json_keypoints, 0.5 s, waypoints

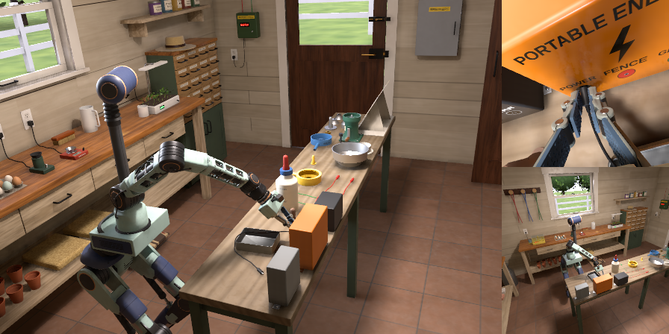R 688 205 62, 65 14 -74, -4 -98 -21, 13. Base. Camera 1197 -1373 1078, -37 84 -40, 92 37 -7
{"arm": {"points": [609.8, 188.8, 151.2, 688.9, 221.3, 65.5, 687.7, 189.5, 58.5]}, "base": [0.0, 0.0, 0.000]}

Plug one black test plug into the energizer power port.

{"arm": {"points": [608.5, 189.5, 151.1, 687.9, 229.0, 66.8, 686.1, 182.3, 56.8]}, "base": [-0.3, 0.0, 0.000]}
